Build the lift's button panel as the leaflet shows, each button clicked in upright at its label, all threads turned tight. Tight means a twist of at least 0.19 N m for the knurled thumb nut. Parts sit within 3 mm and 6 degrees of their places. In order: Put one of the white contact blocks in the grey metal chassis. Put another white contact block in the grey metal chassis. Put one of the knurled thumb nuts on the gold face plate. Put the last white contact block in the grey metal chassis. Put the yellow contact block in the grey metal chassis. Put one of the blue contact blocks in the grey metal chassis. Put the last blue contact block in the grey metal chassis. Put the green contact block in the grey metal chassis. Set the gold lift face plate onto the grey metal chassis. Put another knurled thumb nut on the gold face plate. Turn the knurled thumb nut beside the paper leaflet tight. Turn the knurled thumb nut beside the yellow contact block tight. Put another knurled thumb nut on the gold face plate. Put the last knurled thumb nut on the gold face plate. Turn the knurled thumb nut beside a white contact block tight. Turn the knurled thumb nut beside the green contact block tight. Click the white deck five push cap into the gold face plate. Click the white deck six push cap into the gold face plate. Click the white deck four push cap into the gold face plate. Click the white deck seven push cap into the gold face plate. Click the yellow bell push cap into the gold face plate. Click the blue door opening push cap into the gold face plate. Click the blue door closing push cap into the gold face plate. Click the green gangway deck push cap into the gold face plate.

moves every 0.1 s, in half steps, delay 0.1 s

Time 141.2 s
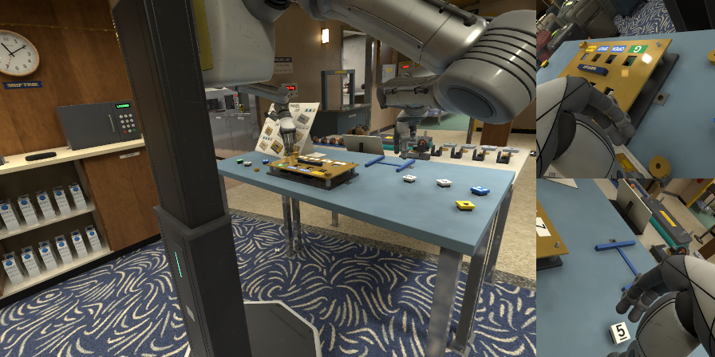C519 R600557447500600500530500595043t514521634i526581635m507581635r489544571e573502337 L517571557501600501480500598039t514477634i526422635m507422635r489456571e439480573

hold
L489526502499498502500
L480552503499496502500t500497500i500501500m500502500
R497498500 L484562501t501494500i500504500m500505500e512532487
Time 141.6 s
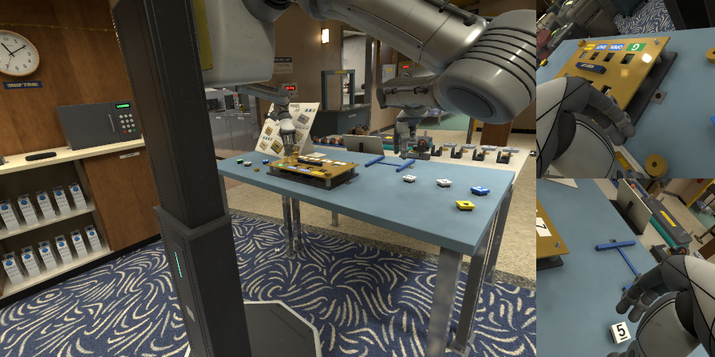C519 R600557447500600500530500595043t514521634i526581635m507581635r489544571e573502337 L515576557500600500479500598038t514476634i526422635m507423635r489456571e439483572

L493550500t501491500i500508500m500509500
L498530499t502490500i500510500m500510500
Lt502490500i500511500
Lt500503500i500504500m500505500
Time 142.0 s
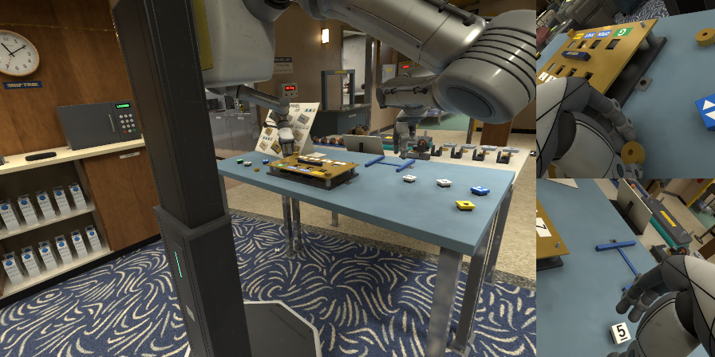C519 R600557447500600500530500595043t514521634i526581635m507581635r489544571e573502337 L515583558500600500479500598019t516467635i526431635m507433636r489456571e441486570

Lt500497499i499502499m500502499
Lt501487496i499504498m500504498r500500498
Lt502478493i499507497m500507496r500500497
Lt502481494r500500497
